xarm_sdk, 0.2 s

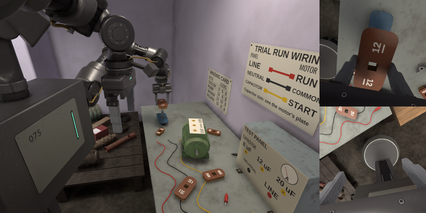R 313 48 1174, 0 0 -100, 0 -100 0, 110. L 338 645 952, 0 -2 -100, 96 28 -1, 57. Camera 466 -361 1400, -13 90 -42, 99 13 -2
right.set_servo_cartesian([312.6, 47.8, 1174.1, -180.0, 0.0, 0.1])
right.set_gripper_position(850)
left.set_servo_cartesian([338.1, 645.5, 951.8, -179.7, 0.8, 106.0])
left.set_gripper_position(443)

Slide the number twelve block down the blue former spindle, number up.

right.set_servo_cartesian([312.8, 47.5, 1174.1, -180.0, 0.0, 0.1])
left.set_servo_cartesian([336.2, 673.4, 930.5, -180.2, 0.2, 106.5])
left.set_gripper_position(368)
